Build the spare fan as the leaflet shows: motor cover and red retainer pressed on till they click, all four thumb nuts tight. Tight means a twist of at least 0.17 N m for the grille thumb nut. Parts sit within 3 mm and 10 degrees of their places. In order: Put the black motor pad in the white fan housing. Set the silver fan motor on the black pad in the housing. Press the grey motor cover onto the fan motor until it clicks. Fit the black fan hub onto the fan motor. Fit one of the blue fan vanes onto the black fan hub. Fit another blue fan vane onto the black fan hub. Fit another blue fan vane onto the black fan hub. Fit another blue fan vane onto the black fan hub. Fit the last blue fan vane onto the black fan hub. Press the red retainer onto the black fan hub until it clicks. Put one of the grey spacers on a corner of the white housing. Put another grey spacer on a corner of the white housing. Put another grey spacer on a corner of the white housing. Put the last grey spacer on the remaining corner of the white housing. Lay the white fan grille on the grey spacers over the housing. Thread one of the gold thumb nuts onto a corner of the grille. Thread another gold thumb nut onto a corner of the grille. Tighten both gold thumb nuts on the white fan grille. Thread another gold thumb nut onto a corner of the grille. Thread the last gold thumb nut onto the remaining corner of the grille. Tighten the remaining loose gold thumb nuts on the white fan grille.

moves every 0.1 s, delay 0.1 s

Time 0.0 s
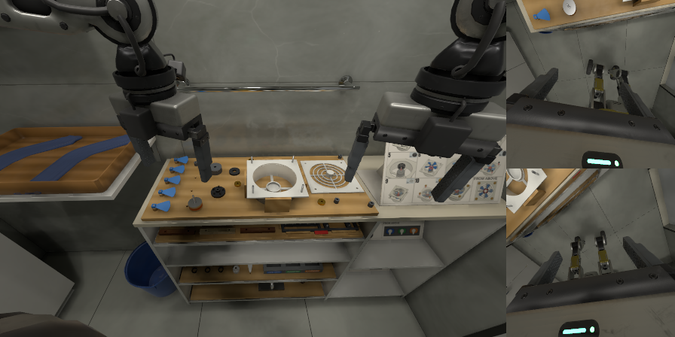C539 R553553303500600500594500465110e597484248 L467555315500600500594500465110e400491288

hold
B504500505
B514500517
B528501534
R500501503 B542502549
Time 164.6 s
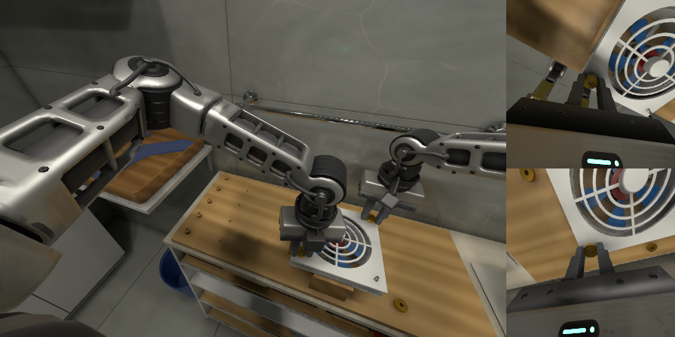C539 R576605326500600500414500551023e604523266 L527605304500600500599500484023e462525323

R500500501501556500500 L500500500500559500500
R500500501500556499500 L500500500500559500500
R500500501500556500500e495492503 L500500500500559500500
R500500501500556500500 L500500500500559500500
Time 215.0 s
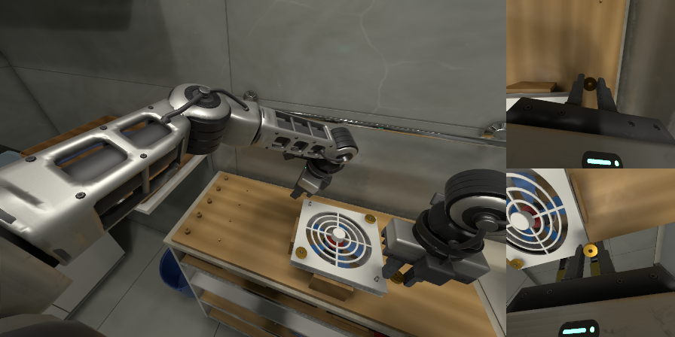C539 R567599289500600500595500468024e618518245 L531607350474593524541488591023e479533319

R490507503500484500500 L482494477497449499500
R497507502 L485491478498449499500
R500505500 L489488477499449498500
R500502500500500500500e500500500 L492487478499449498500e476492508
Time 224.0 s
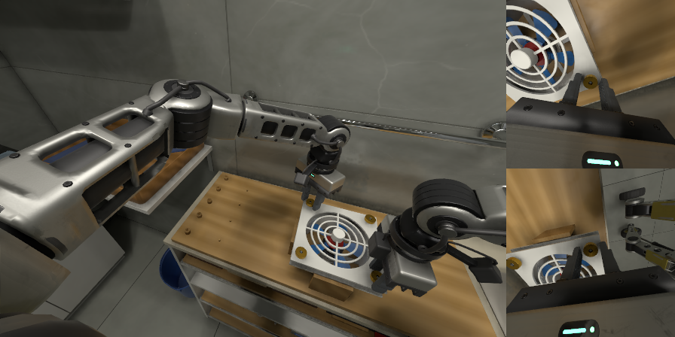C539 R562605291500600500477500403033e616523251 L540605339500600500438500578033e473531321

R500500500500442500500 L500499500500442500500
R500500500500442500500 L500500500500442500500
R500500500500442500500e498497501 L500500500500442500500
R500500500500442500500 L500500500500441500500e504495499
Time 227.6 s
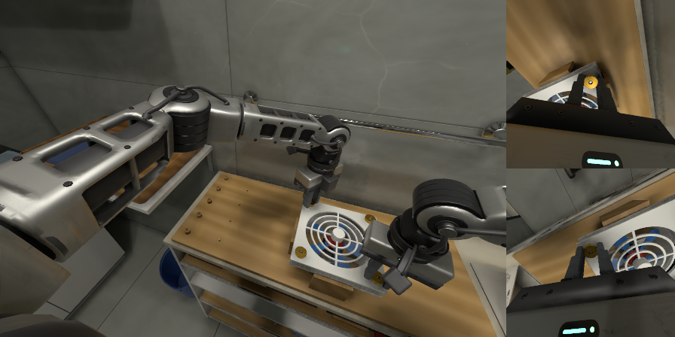C539 R562605290500600499422501563023e616524251 L540605339500600500591500542023e472534321

R501500502500559499500 L499501500500556501500
R501500502500559499500 L499501500500556500500
R500500501500555500500e499500501 L500501500500556500500
R500500501500534500500 L500501500500556501500
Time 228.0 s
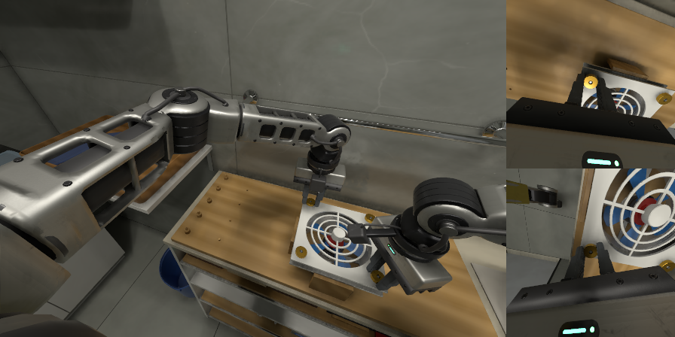C539 R562605291500600500500500600023e616524251 L540604339501600500591500460023e471535322

R500500501500512500500 L500501500500552501500
L500501500500533500500
L500501500500512500500
hold
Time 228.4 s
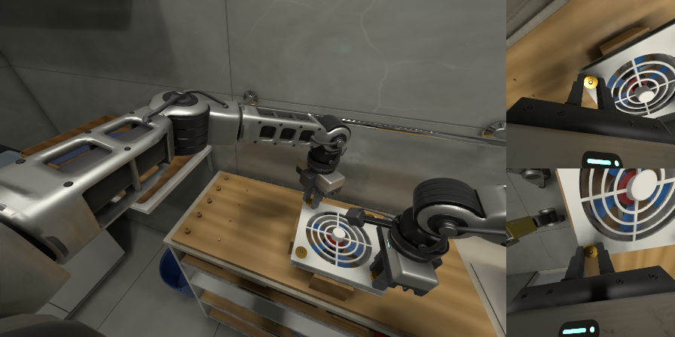C539 R562605291500600500530501595023e616524251 L540605339500600500544500410023e471536322

hold
R500500500500500500510 L500501500500500500510
hold
R500500500 L500500500
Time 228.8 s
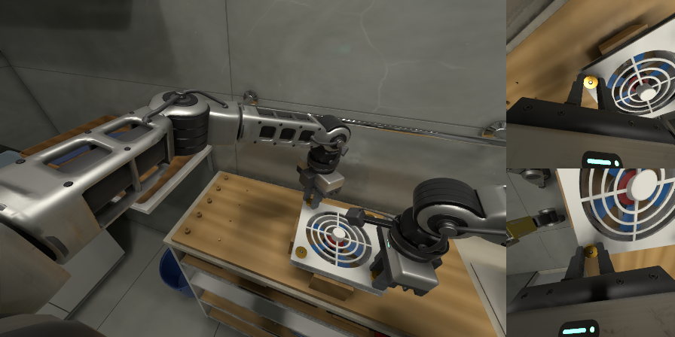C539 R562605291500600500531500595033e616524251 L540605339500600500542500409034e471536321

hold
R500500500500496500500 L500499500500495500500
R500500500500475500500 L500500500500475500500
R500500500500453500500 L500500500500454500500
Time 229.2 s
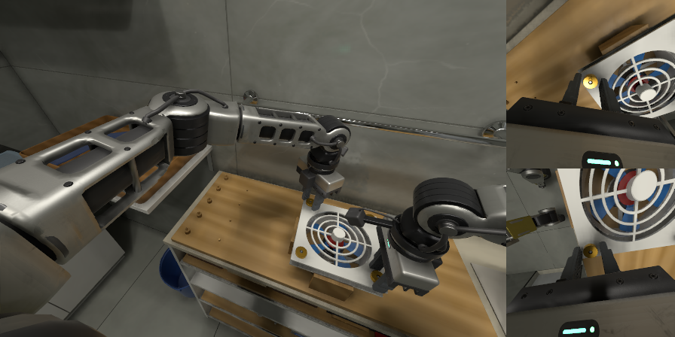C539 R562605291500600500528500596033e616524251 L540605339500600500545500411033e471536321

R500500500500444500500e500498500 L500500500500444500500e502496499
R500500500500442500500 L500500500500442500500
R500500500500442500500 L500500500500442500500
R500500500500442500500e500497500 L500500500500442500500
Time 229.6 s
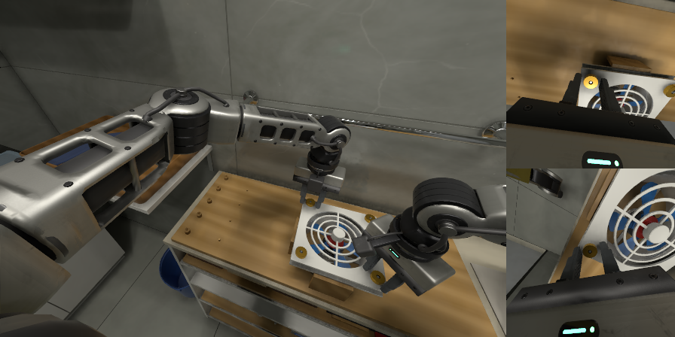C539 R562605291500600500453500588033e616524251 L540605339500600500594500467033e472535321

R500500500500442500500 L500500500500441500500
R500499500500441500500 L500500500500441500500
R500499500500441500500e501498499 L500500500500442500500
R500500500500442500500 L500500500500442500500
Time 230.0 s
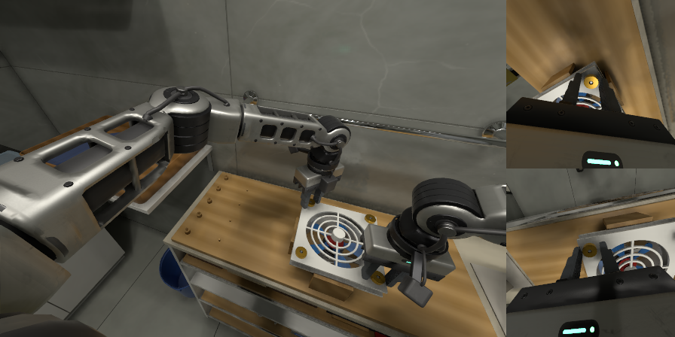C539 R562605291500600500402500520033e616523251 L540605339500600500585500552033e472534321

R500500500500442500500e500497500 L500500500500442500500
R500500500500442500500 L500500500501442500500
R500500500500442500500 L501500500501442500500
R500500500500442500500e499498500 L500500500500442500500e501494500
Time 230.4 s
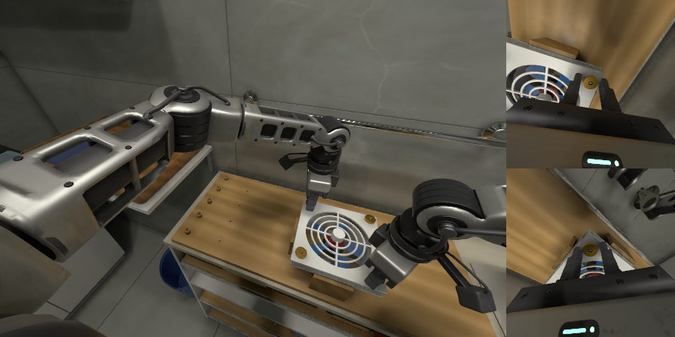C539 R562605291500600500422500437033e616523251 L540605339500600500515500599033e472533321

R500500500500442500500 L500500500500441500500
R500500500500441500500 L500500500500441500500
R500500500500441500500e500499500 L500500500500442500500
R500500500499442500500 L500500500500442500500
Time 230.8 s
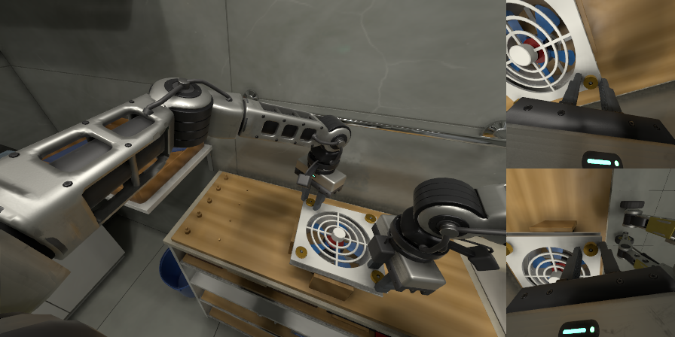C539 R562605291500600501499501400033e616522251 L540605339500600500433500574033e473531321

R500500500499442500500 L500500500500442500500
R500500500500442500500e501498499 L500500500501442500500
R500500500500442500500 L500500500501442500500
R500500500500442500500 L500500500500442500500
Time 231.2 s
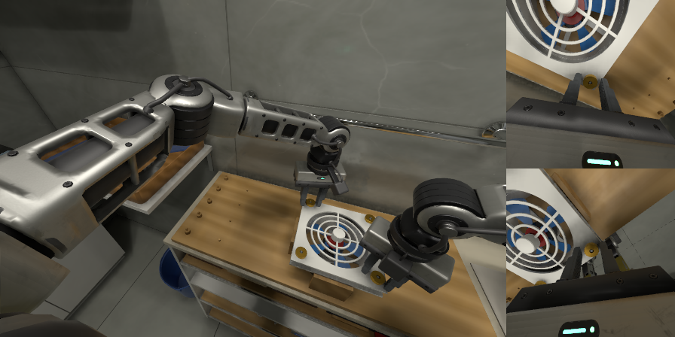C539 R562605291500600500576500435033e616522251 L540605339500600500400500496033e473530321

R500500500500442500500e499497500 L500500500500441500500
R500500500500443500500 L500500500500443500500
R500500500500453500500 L500500500500454500500
R500500500500467500486 L500500500500467500486
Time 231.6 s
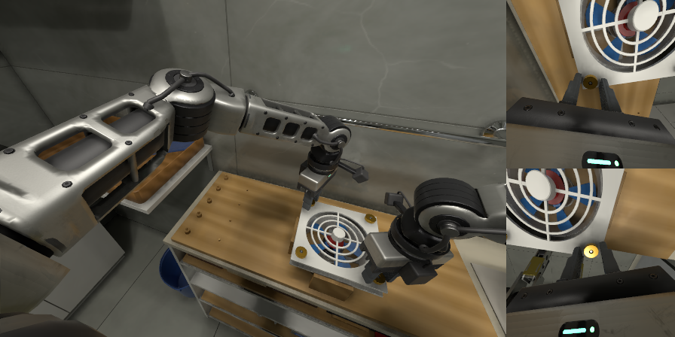C539 R562605291500600500599500516033e615521251 L540605339500600500439500421033e474528320

R500500500500483500500 L500500500500482500500
R500500500500494500500
hold
R500500500500502500500 L500500500500502500500
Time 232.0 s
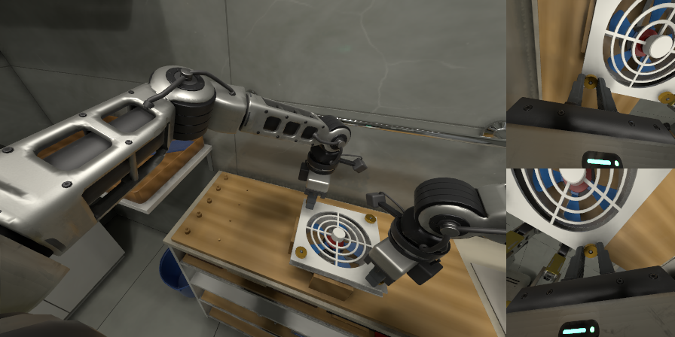C539 R562605291500600500589500546023e616521251 L540605339500600500467500406023e474527320

R500500500500510500500 L500500500500510500500
R500500500500521500500 L500500500500521500500
R500500500500538500500e499498501 L500500500500538500500
R500500500500552500500 L500500500500552500500
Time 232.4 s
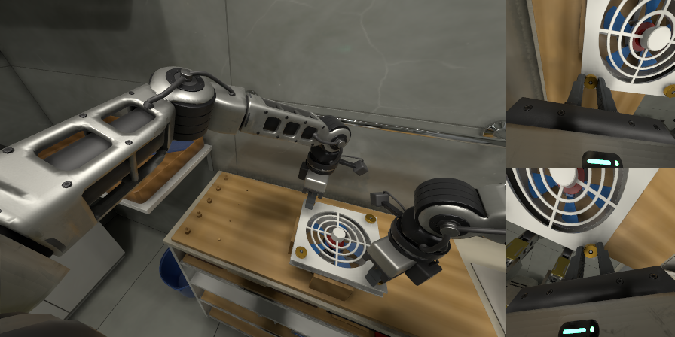C539 R562605291500600500595500532023e616522251 L540605339500600500452500412023e474528320

R499500500500557500500 L500500500500557500500
R499500500500558500500 L500500500500558500500
R499500500500559500500e499499501 L500500500500559500500
R499500500500559501500 L499500499500559500500
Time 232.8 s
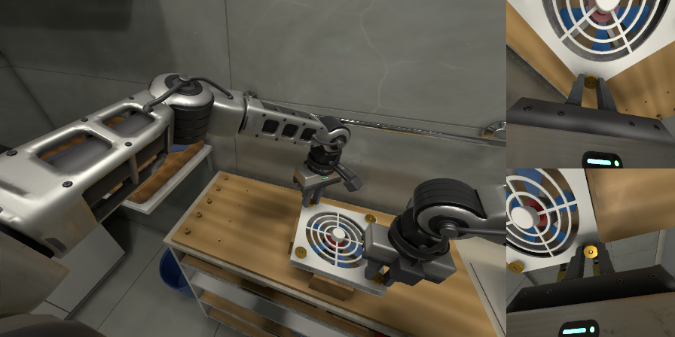C539 R562605291500600500588500452023e616522251 L540605339500600500403500475023e473530321

R499500500500559501500 L499500499500559500500
R499500501500559500500e499500501 L500500499500559501500e501499501
R499500501500559500500 L499500499500559501500
R499500501501559500500 L499500499500559501500
